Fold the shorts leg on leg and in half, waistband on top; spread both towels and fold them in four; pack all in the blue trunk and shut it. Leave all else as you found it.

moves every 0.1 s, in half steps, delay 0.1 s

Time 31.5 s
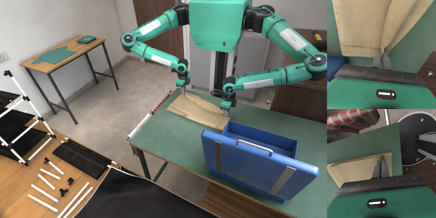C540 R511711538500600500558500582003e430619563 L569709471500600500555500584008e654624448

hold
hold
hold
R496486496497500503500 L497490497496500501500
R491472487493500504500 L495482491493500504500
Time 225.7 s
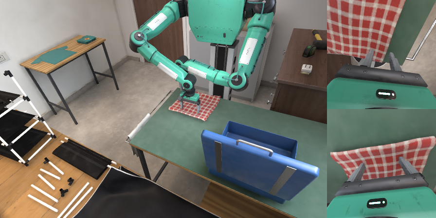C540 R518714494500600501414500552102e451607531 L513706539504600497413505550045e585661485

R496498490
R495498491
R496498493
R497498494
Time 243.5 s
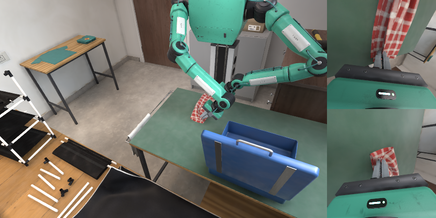C540 R533710472447578533432438539003e505619510 L559710512448579532432439539003e662627456

Le481484485
hold
hold
hold
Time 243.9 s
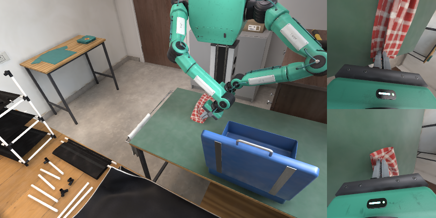C540 R533710472447578533432438539003e505619510 L559710512448579532432439539003e659624453

hold
hold
R497498503 L498498504
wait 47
R499498501500500500510 L500498503500500500504
R497498503500500500504 L498498504
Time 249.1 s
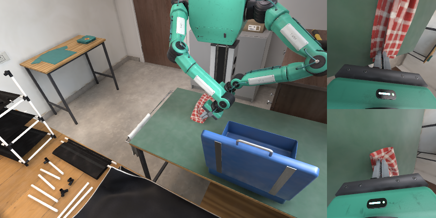C540 R533710472447578533432438539003e504619510 L559710513448579532432439539004e658624453

R498498504500500500507 L497496503500500500506
R497496506 L497496503
R496494504500500500513 L497496503500500500506
R497494503 L498494504
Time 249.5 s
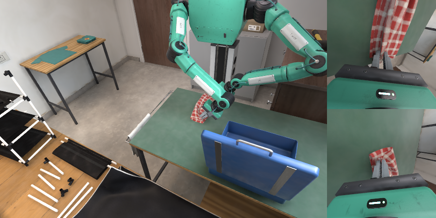C540 R532710472447578533432438539006e504619510 L559710513448579532432438539017e658624453

R500494503500500500506 L498494504500500500505
R500492503 L499494501
R500492503 L499494501
R500492503 L500492503
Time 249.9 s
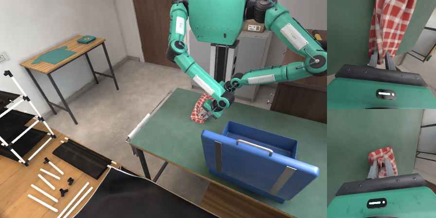C540 R532709472447578533432438539022e503618509 L558708513447579532432438539022e658623452

R501492501500500500504 L501492501500500500503
R504492499 L503492500
R506492497 L506492500
R506490497 L506490500
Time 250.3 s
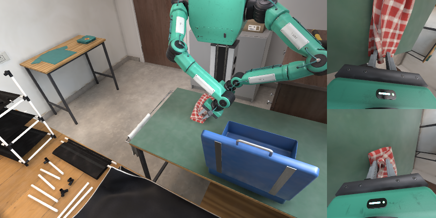C540 R533708472447578533432438539026e503617509 L559707513447579533432438539025e659622452

R506488497497500500503 L504490499500500500504
R507488499 L504490499
R506488500 L506488497499500499500
R503486500500500497500 L506486497496502498500
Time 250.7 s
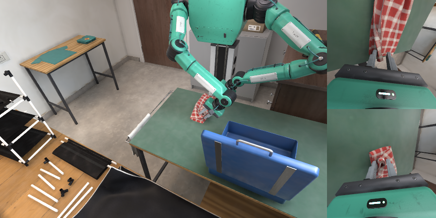C540 R534706471447579532432438540029e504616509 L560705512448579533432438539029e660621452

R500482500496500493504 L506484497494506497505
R497474497492500488500 L504480496492512491500
R496466496491500487500 L502474493489514488504e465460473
R496460493491498484500 L499470487488516489500e463454471
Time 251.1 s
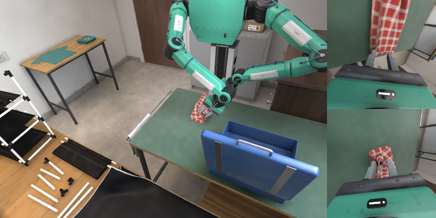C540 R534701470452583529428444542033e500613508 L561701510453582532432443546038e659617450

R495456491491500484503 L501468486488514489503e466452474
R493452490491500484500 L498466483489514488500e464452476
R492454488492500485500 L497466481489516488503e461452478
R491460487492500485500 L494468481488516489500e460452480
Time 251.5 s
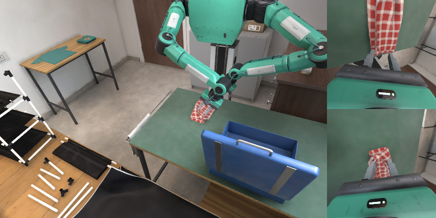C540 R533692467462590523422456545036e490606509 L561695506463588529433453558044e652607445

R485466487489500485500 L491470481488516489503
R478468488488500487500 L490474480489522491500
R466472493489500488503 L485478478489528491500e461464487
R455472495489500488500 L480478478489530494500e458466489
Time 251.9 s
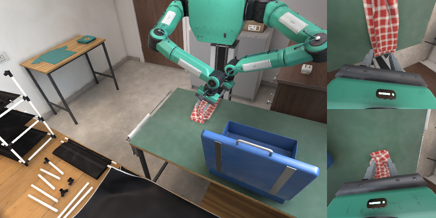C540 R530685464471595516418467547037e480600511 L560689502473593525440463571047e643597441

R443474497489500488500 L473478476489534494503
R435474500491500487500 L466480474489534494500
R426476502491500487500 L462480473489534494500
R422480503489502488500 L459482470490534495500
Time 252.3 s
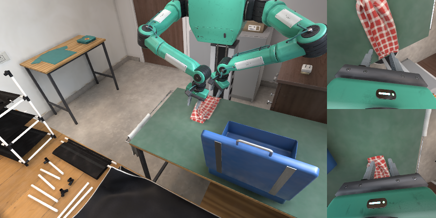C540 R517680463480598509416479550039e466596518 L554685496484596523458472587050e632589439

R425482503491502490500 L459484470490534495504
R425484503491500490500 L458486471489536497500e435472502
R428490504491500490500 L459488473487536495500
R430494504490500492500 L460490471489536494500
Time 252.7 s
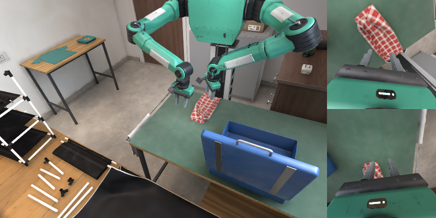C540 R501676464489599502415489551039e451593528 L545682489492598519482480596054e620582438

R435498502492502494500 L465494473490534495500
R438498503493502498500 L469496474492532500500
R439498504494502500500 L472500475493530501500
R439498504494500500500 L473502476494530500500
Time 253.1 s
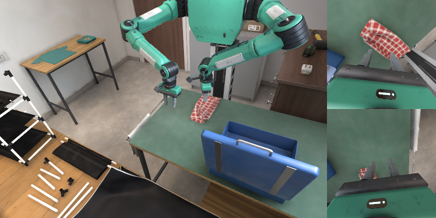C540 R487676464492600496415495552039e441593538 L537681483498599513506487599054e610579439

R438500503494502500500 L473502479494532500500e466502507
R439500504494502500500 L471504480494532500500e466498507
R437500505494502500500 L473504479494530500500
R440500506494502500500 L476506479496530501500
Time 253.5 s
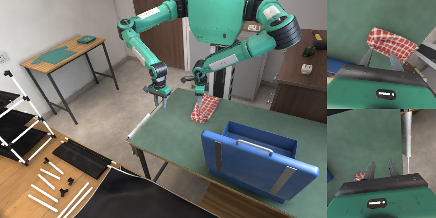C540 R473676465493599492416498553039e435593546 L531682478502600509529490595054e603578440

R447502505 L480508483496528501500
R456500505497500500500 L484508485496522501500
R464500505497500500500 L485506487496518501500
R474502504497502500500 L490506492497514500500
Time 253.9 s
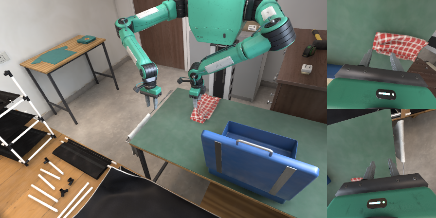C540 R462677465493599489416500554039e431593552 L526684474503600506547493588054e599580441

R483500502497502500500 L496502496497508500500
L499500499499504501500
hold
hold
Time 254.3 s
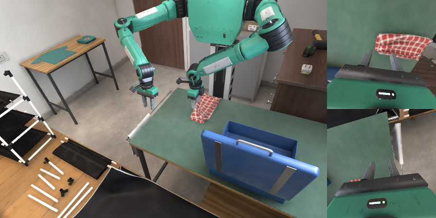C540 R459677466493599488416501555039e430594555 L524685473503600505552495585054e597581442

hold
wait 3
R504496502
hold
hold
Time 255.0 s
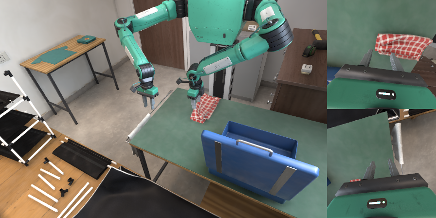C540 R459677466493599488416501555039e430594554 L524685473503600505552495585054e597581442

hold
L500506500
L499512499
L496522498
L496528498e484520503
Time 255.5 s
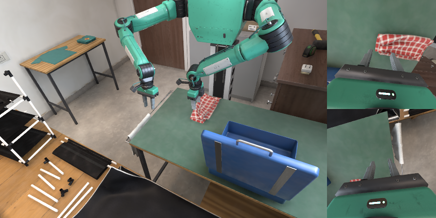C540 R459677466493599488416501555039e430594554 L524686473503600505552495585054e597582442

L496534498497500500500e483520505
L493534495e481526506
L496538498499500501500e486530505
L496534496
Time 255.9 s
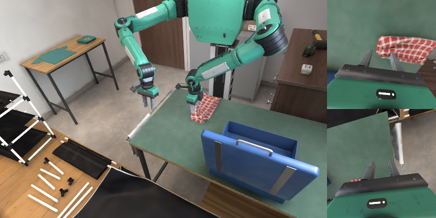C540 R459678466493599488416501555039e430594554 L523693472503600504552495585054e594586443

L499538499499500501500
L497536497
R501498501 L500536500
L499536499
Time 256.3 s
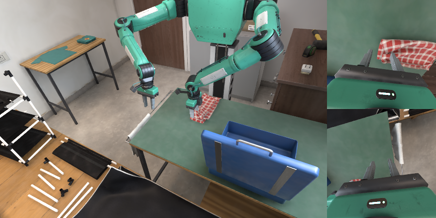C540 R459677466493599488416501555039e430593554 L521702471502600503552496585054e591592444

L499536501
L500532500
L501524501e506538503
L503516500e511534501
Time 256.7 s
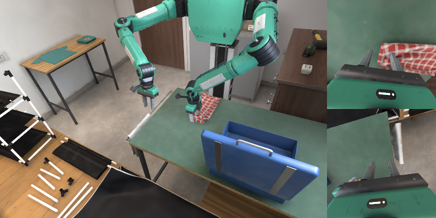C540 R459677466493599488416501555039e430593554 L521709471502600503552496585054e590598445

L503508500e504522502
hold
hold
hold
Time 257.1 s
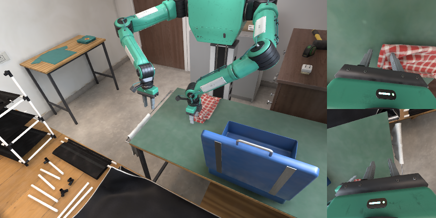C540 R459677466493599488416501555039e430593554 L521712471502600503552496585054e592602445

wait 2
L503500503
hold
L501502501
hold
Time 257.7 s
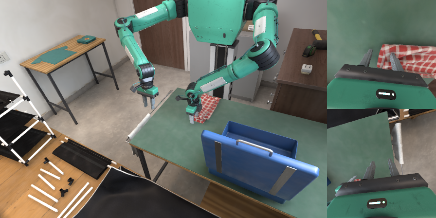C540 R459677466493599488416501555039e430594554 L521712471502600503552496585054e592602445

L503502500
hold
L501502501
hold
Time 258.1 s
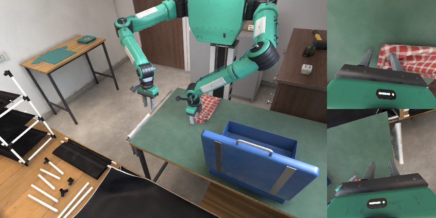C540 R459677466493599488416501555039e430594554 L521713471502600503552496585054e592602445

L497500506
L493500507
L491502508
L490502507
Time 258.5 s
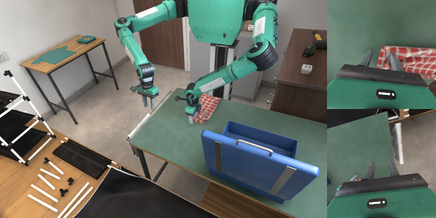C540 R459677466493599488416501555039e430594554 L520713472502600503552496585054e590603445

L490500507
L490500507
L488500508
L490500509
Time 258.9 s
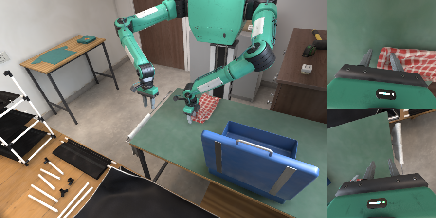C540 R459677466493599488416501555039e430594554 L517713473502600503552496585054e589604446

L490500509
L490500507
L490498507
L493500507
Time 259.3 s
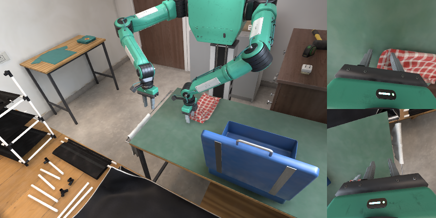C540 R459677466493599488416501555039e430594554 L515713475502600503552496585054e586605447

L494500505
hold
L500500503
hold
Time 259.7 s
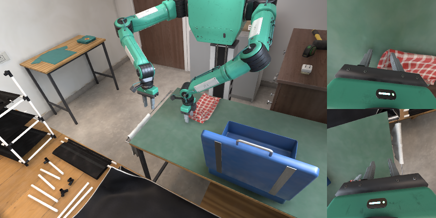C540 R459677466493599488416501555039e430594554 L514713475502600503552496585054e585605448

hold
L501492501500500500503
L501486501
L504478502
L506474500
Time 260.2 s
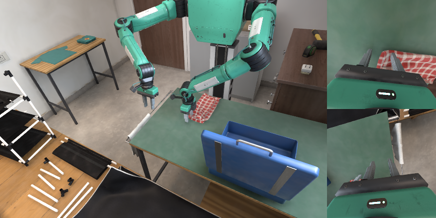C540 R459677466493599488416501555039e430594554 L514712476502600503552496585057e585604448

L507474499501500499500
L510476502
L517480498503500500500
L524484494503500500503
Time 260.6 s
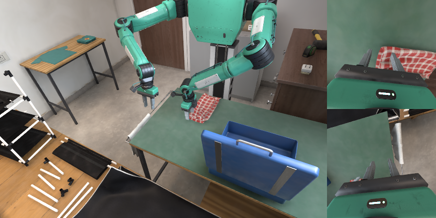C540 R459677466493599488416501555039e430594554 L515707476503600504552495585057e587601446

L531488493503500497500
L536490492503500497500
L531494493e520494492
L524500494501500499500e514496495
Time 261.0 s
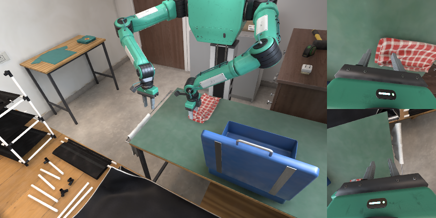C540 R459677466493599488416501555039e430594554 L522704473504600506552493585060e593599444

L516508497e507506499
L513518499e501514501
L510526499
L507528499
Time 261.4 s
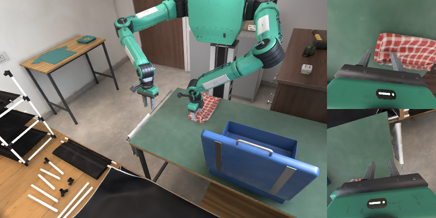C540 R459677466493599488416501555039e430593554 L525707473505600507552492585060e595599443

L504524499
L503516500
L503508503
hold
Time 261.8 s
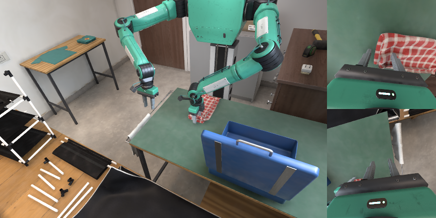C540 R459677466493599488416501555039e430594554 L525712472505600507552492585060e595603444

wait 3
L501500501
L501502501
L501504501
L501504501
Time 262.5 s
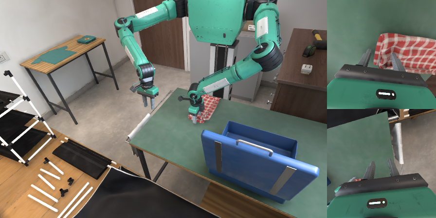C540 R459677466493599488416501555039e430594554 L525713472505600507552492585060e595604444

L501504501
L501504501
hold
hold
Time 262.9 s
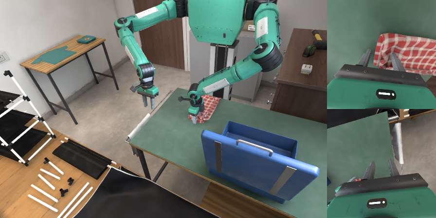C540 R459677466493599488416501555039e430594554 L525713472504600507552492585060e595604444

hold
hold
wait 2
L503504503501500499493
L505504506
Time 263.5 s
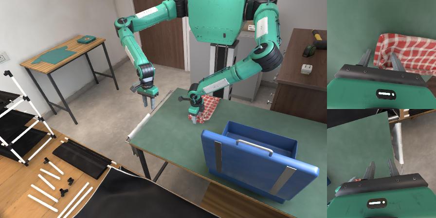C540 R459677466493599488416501555039e430594554 L525713472504600506552492585060e595604444

L507504510503500500490
L508502512
L508502512501500499493
L508502512
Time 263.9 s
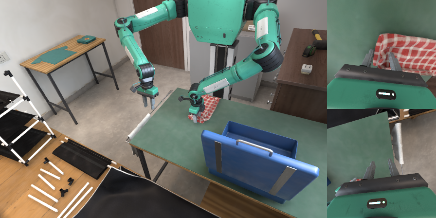C540 R459677466493599488416501555039e430594554 L526713473504600507551492585047e596604444

L507502510501500499490
L508502512501502499490
L507504507500500500495
L507504507
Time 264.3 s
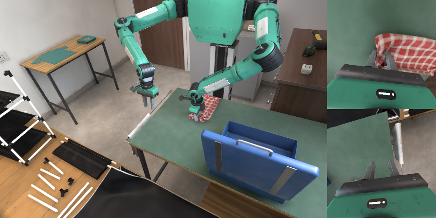C540 R459677466493599488416501555039e430594554 L527713475505600507552491585030e595604444

L508502509500500500490
L507504510
L507504507500500500493
L508504509
